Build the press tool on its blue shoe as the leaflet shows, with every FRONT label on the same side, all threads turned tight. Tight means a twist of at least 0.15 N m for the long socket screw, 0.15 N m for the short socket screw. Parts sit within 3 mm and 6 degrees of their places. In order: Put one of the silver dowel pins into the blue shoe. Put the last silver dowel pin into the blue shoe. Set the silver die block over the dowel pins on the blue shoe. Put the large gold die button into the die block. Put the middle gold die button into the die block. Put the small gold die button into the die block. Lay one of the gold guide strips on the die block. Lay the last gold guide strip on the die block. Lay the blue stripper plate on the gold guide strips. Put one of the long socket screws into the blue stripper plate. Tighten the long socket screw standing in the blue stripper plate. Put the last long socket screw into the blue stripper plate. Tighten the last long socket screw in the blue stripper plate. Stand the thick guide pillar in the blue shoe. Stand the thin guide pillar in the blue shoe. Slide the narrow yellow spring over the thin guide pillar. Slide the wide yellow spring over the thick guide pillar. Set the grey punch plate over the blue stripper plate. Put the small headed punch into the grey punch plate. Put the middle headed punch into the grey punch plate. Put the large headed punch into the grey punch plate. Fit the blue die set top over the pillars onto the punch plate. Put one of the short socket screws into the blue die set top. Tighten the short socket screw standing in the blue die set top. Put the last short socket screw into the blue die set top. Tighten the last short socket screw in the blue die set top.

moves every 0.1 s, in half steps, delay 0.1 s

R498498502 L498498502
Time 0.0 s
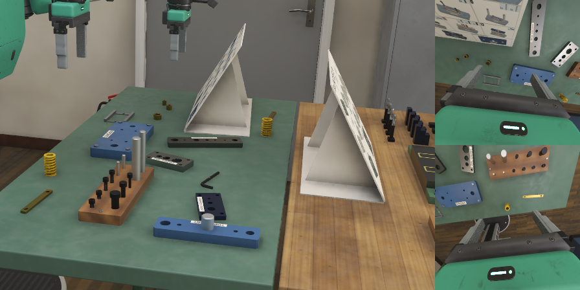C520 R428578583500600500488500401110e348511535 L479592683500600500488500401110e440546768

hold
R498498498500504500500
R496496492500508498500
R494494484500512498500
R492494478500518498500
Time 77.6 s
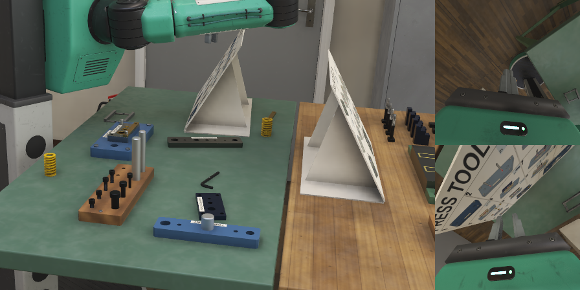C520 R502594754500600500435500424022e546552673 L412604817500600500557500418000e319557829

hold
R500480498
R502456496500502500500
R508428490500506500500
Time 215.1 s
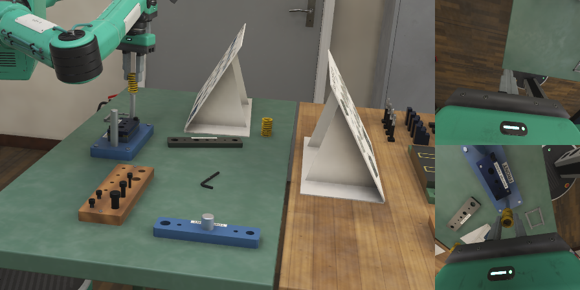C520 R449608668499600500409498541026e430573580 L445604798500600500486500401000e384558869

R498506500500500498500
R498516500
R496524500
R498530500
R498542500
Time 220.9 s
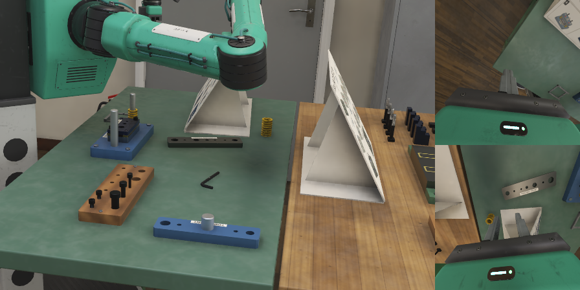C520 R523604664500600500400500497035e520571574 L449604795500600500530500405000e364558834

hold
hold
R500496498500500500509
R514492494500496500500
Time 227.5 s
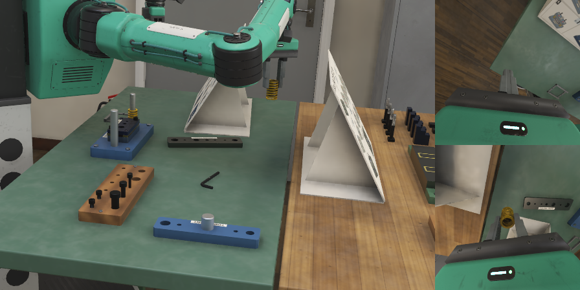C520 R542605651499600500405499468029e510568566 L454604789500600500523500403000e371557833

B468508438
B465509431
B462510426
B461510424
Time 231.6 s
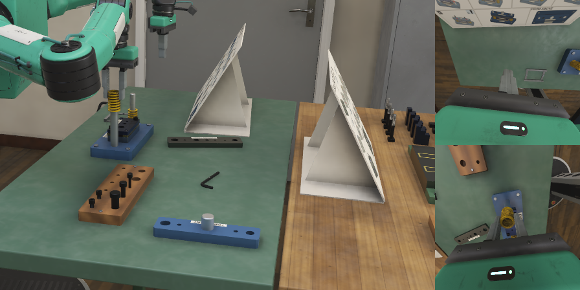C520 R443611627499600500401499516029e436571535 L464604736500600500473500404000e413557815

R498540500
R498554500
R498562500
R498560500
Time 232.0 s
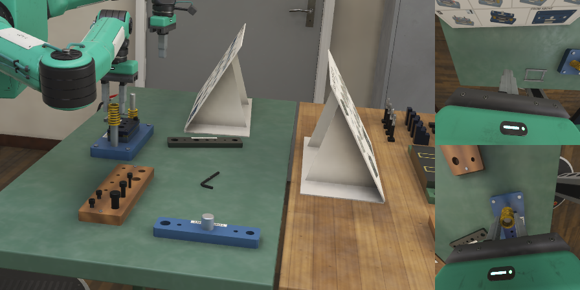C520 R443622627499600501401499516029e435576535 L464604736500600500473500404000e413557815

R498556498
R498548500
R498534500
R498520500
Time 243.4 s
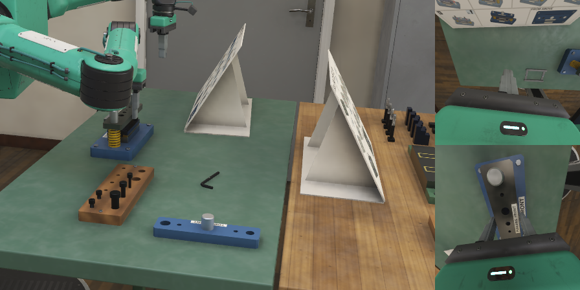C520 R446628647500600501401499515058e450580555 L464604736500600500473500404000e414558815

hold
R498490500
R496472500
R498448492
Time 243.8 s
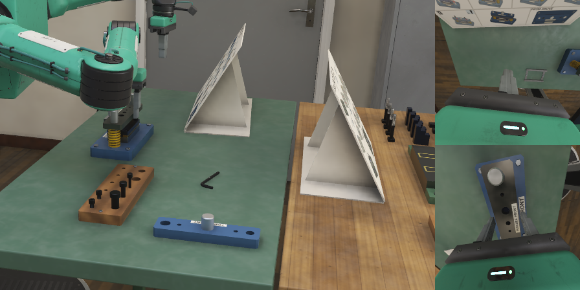C520 R446626647499600501401499515058e450579555 L464604736500600500473500404000e414558815

R502428478
R506432454500500500467
R511454422
R515478400e431488409
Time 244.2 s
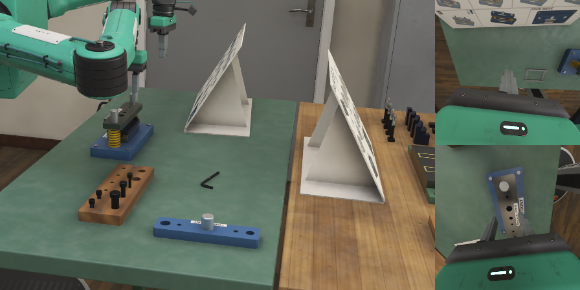C520 R448613638500600501401499515026e445572546 L464604736500600500473500404000e414558815

R517494392e419494407
R517504392e413500413
R517506394e409500419
R519504394e409500429
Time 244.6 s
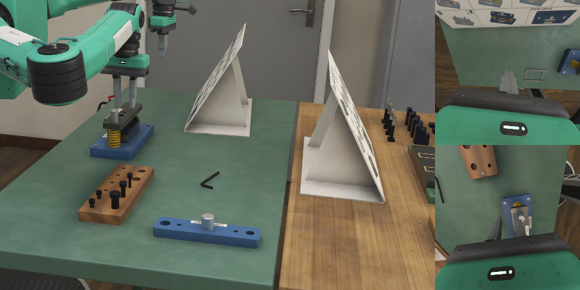C520 R452613615499600501401499515025e427571527 L464604736500600500473500404000e414558815

R519504394e411496441
R517504394
R517504394
R517506394
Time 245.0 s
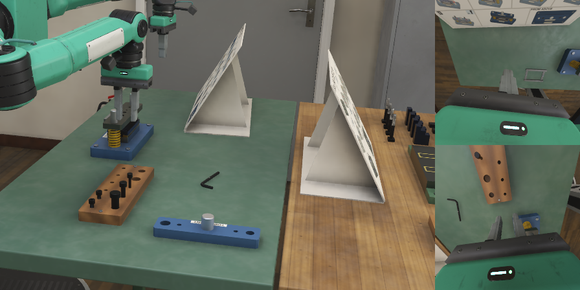C520 R456614593499600501401499515025e407570514 L464604736500600500473500404000e414558815

R519506394
R519508396
R517512398
R513526416
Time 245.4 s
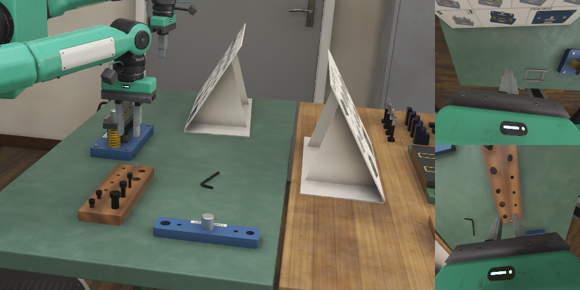C520 R460617570499600501401499515025e391570509 L464604736500600500473500404000e414558815

R509544444
R504550472
R502540492
R500524500
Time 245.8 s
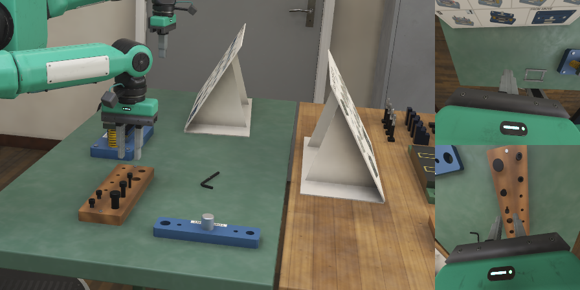C520 R462626562499600501401499515025e387570508 L464604736500600500473500404000e414558815

hold
hold
hold
hold
hold
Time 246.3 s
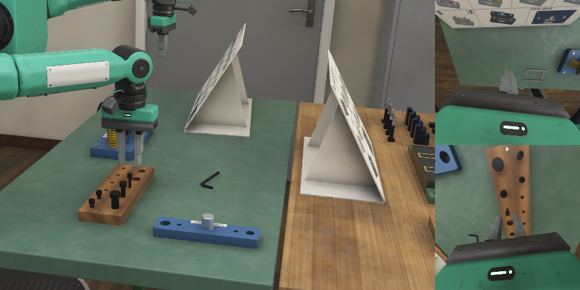C520 R462627562500600501401500515025e387571508 L464604736500600500473500404000e414558815

hold
hold
R496498504
hold
R498498502
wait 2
R498510500
R498520500498502500500
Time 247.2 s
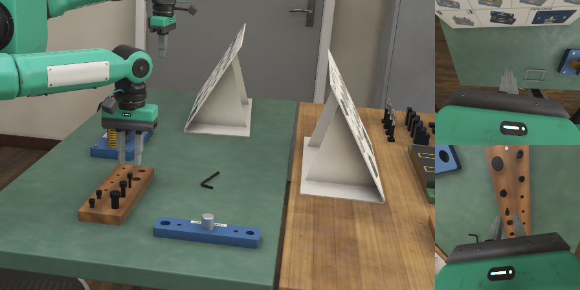C520 R462628563500600501401500515025e387571508 L464604736500600500473500404000e414558815

R500526502
R500526502
R498524500
R498518500
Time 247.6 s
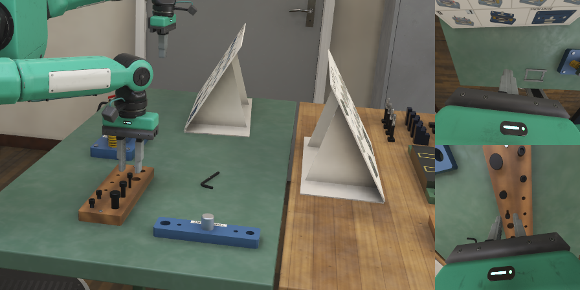C520 R462634563499600500401499516025e387572508 L464604736500600500473500404000e414558815

R498508502
hold
hold
R498498500500500498475
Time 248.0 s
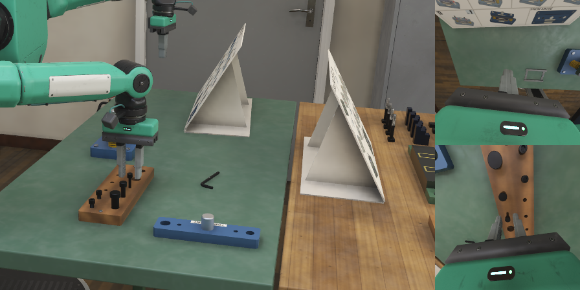C520 R462635563500600500401500516025e388572508 L464604736500600500473500404000e414558815

hold
hold
hold
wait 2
R498482502
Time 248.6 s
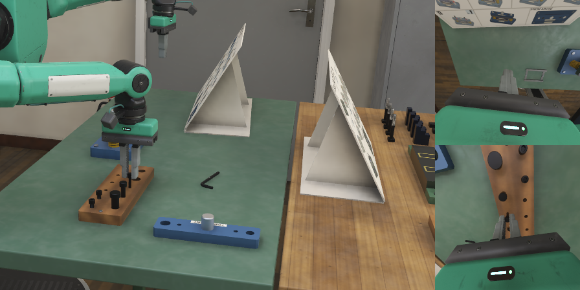C520 R462635563500600500401500516010e387572508 L464604736500600500473500404000e414558815

R498462504
R496440510
R494430524
R489438554e534490506
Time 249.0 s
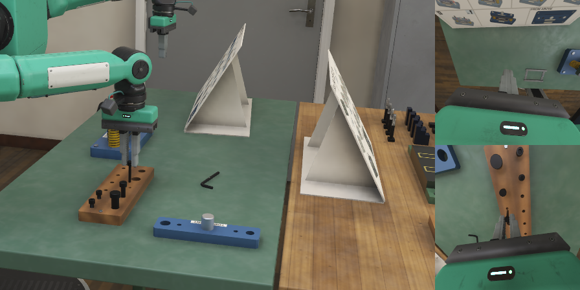C520 R461625565501600500401501516010e388571508 L464604736500600500473500404000e414558815

R485454582
R483466596500500502500
R481476600
R481478602
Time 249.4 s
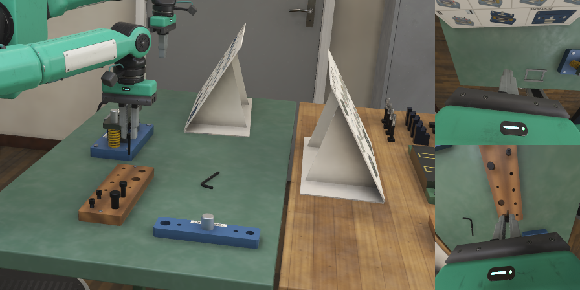C520 R458617584500600500401500516010e401571512 L464604736500600500473500404000e414558815

R481478602
R481478602e590498547
R483478602e591496553
R483478602e591496559
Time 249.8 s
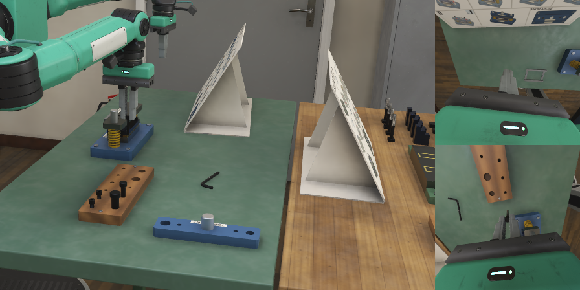C520 R455613605500600500401500516010e419570521 L464604736500600500473500404000e414558815

R481478602e591492569
R481476602
R481478602
R483478600
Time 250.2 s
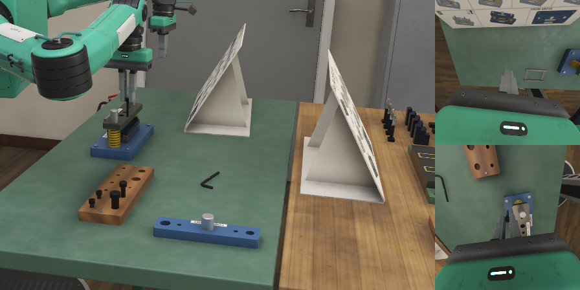C520 R451608627499600500401499516010e438569537 L464604736500600500473500404000e414558815

R483478600
R483482600
R481490594
R485514572e539500568
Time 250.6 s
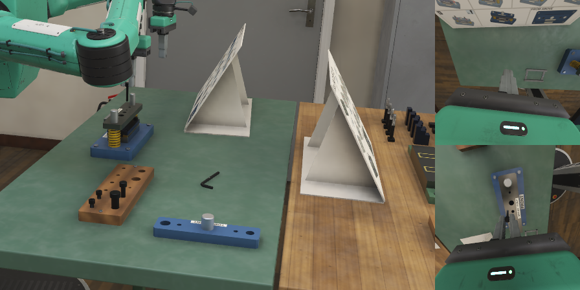C520 R448605648499600500401499516010e453566558 L464604736500600500473500404000e414558815

R490536546
R496540520
R498530504
R498516496
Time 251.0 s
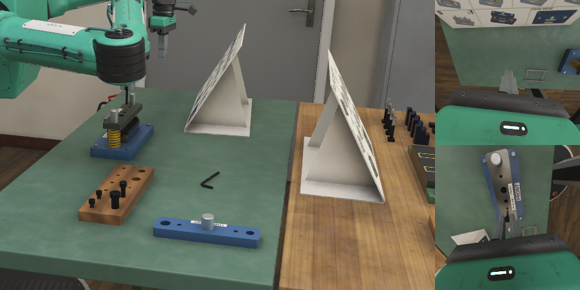C520 R447612655499600500401499516010e456569564 L464604736500600500473500404000e414558815

hold
hold
hold
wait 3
R498498496
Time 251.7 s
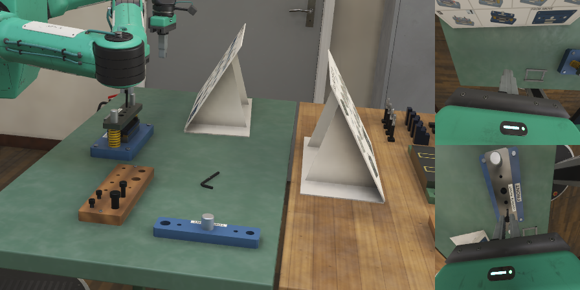C520 R447613655499600500401499516010e456570563 L464604736500600500473500404000e414558815

hold
hold
R498500498
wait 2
R498504500
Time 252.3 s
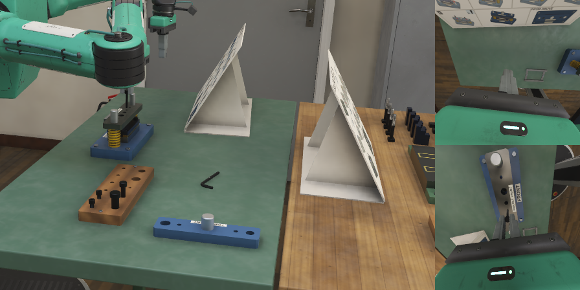C520 R447613654499600500401499516010e455570563 L464604736500600500473500404000e414558815

R498512500500498498500
R498514500
R498512498
R498508498
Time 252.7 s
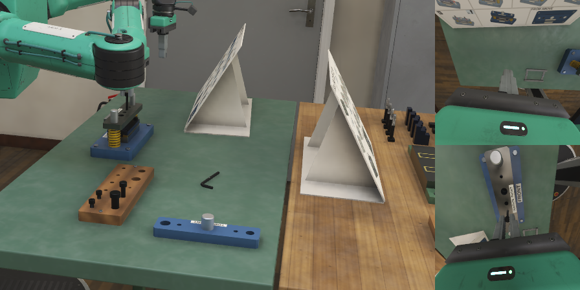C520 R447615654500600500401500515010e455571563 L464604736500600500473500404000e414558815

hold
hold
hold
R498512498
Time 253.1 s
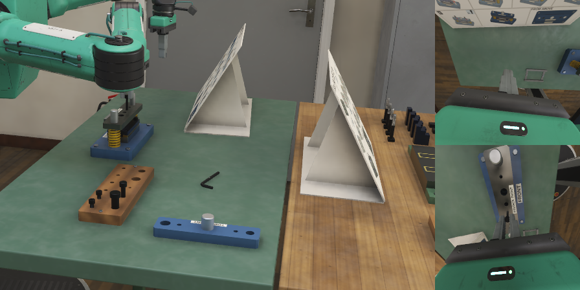C520 R447616654500600500401500515010e455572563 L464604736500600500473500404000e414558815

R498524498
R498532498
R498530498
R498526498
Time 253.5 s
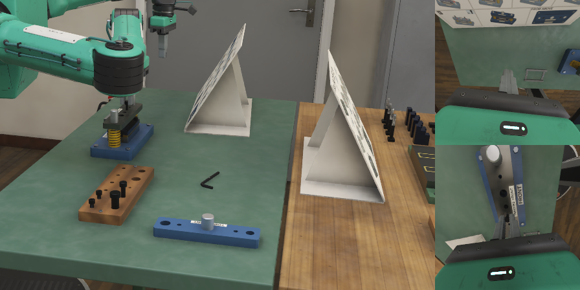C520 R447623654500600500401500515010e455576563 L464604736500600500473500404000e414558815

R498518498
R498510498
hold
hold
R498502498500500500510
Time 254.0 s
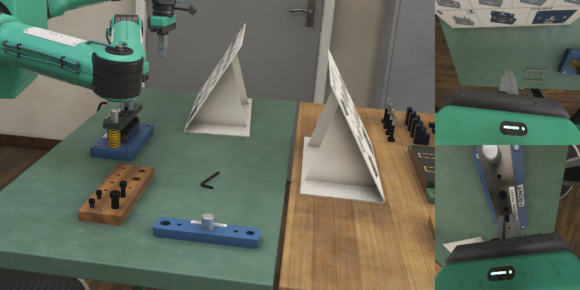C520 R447625654500600500401500515010e455577562 L464604736500600500473500404000e414558815

hold
hold
hold
R498492498
R498474498
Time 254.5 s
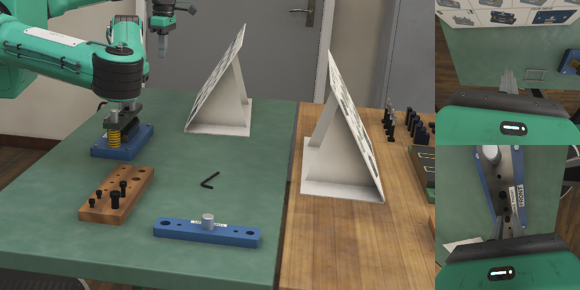C520 R447625654500600500401500515020e455577562 L464604736500600500473500404000e414558815

R500454488
R502438468
R505446440500500500509
R507468414
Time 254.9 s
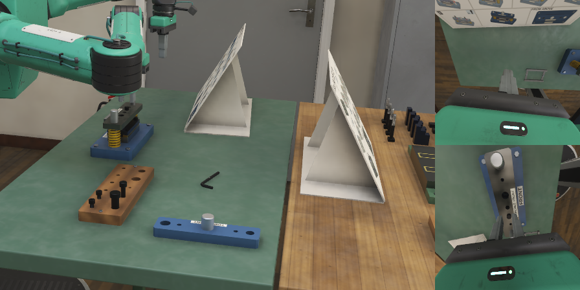C520 R448615650500600500401500515024e452571556 L464604736500600500473500404000e414558815

R509490400
R509498394
R511498394e419496407
R511498396e415494415
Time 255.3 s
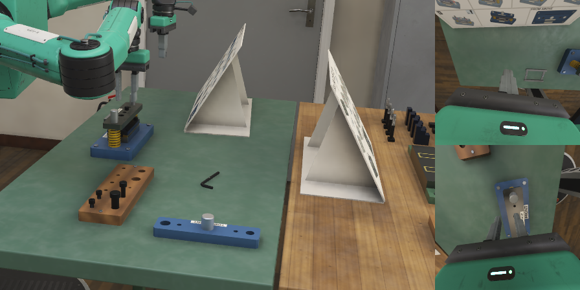C520 R450613629500600501401500515029e436570535 L464604736500600500473500404000e414558815

R511498398e411494419
R509500396
R511500396
R511498396
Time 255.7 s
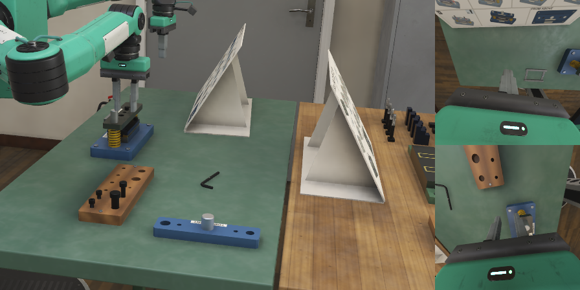C520 R453613607500600501401500515029e417570520 L464604736500600500473500404000e414558815

R511498398
R511498398
R511498398
R511498396
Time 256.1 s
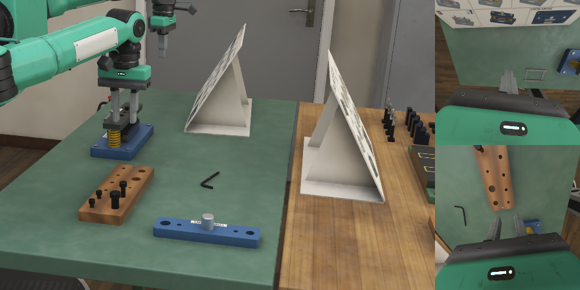C520 R456613585500600501401500515029e398569511 L464604736500600500473500404000e414558815

R511498396
R511498398
R511508402
R509528410
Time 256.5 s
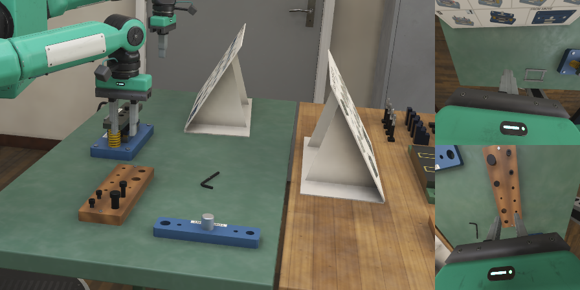C520 R458613563500600500401500515029e383568507 L464604736500600500473500404000e414558815

R507546430500500502500
R504556460
R502552484
R498540496
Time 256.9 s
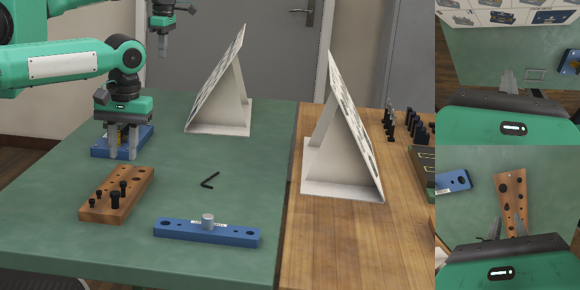C520 R460623550499600501401499515029e379568506 L464604736500600500473500404000e414558815

R498522500
R498508502
hold
hold
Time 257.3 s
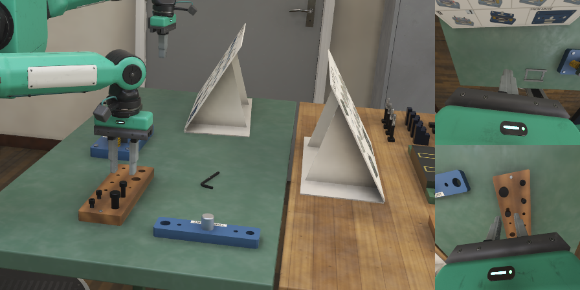C520 R460628550499600500401499515029e378568506 L464604736500600500473500404000e414558815

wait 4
R496498504
hold
hold
hold
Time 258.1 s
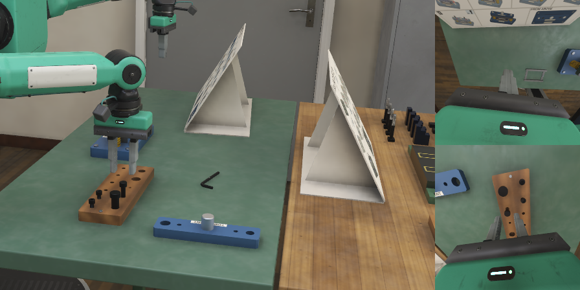C520 R460628550499600500401499515029e378568506 L464604736500600500473500404000e414558815

R498508502500502498500
R498520504
R496526504
R496526502
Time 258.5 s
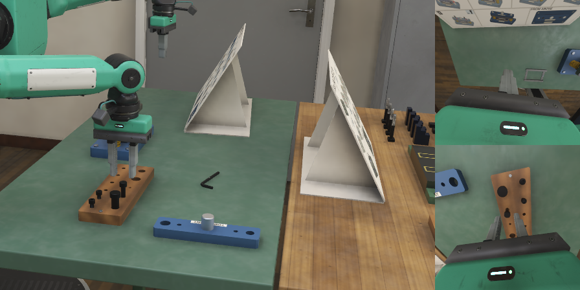C520 R460631551500600500401500516029e378569506 L464604736500600500473500404000e414558815

R498522502
R500516502
R498508500
R498502500
